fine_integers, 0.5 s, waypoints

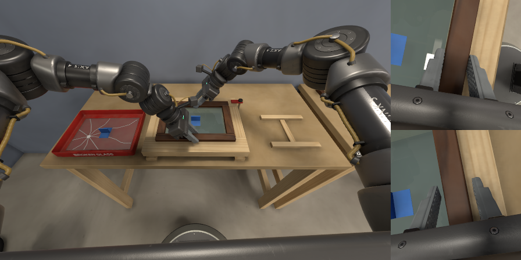R 671 -30 73, 3 59 -81, 100 -5 0, 44. L 472 -16 69, -3 -55 -83, -100 5 0, 31. Base. Head -2 50. Camera 128 -3 519, 64 -3 -77, -4 -100 0
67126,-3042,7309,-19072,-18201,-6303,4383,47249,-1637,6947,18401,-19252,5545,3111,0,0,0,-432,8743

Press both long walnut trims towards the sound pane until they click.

67011,-3055,7228,-19085,-18196,-6252,5211,47270,-1637,7224,18399,-19249,5542,4920,5,0,1,-415,8741
